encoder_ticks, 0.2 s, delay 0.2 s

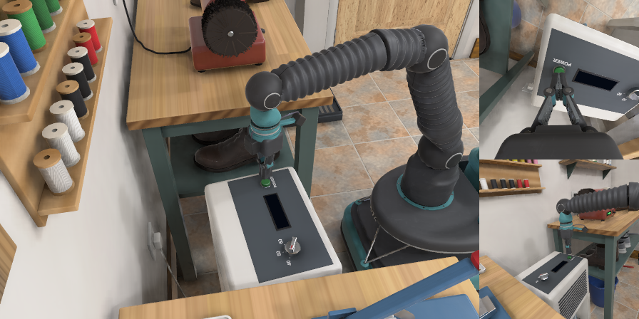R joints -14 20 75 0 85 -12, 611 138 724, 0 0 -100, -44 90 0, 0. Torso joints 115. Camera 729 823 1443, -6 -71 -70, -99 14 -5
1888,2277,2901,2047,3012,1910,0,115

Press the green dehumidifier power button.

1888,2279,2909,2048,3003,1910,0,115
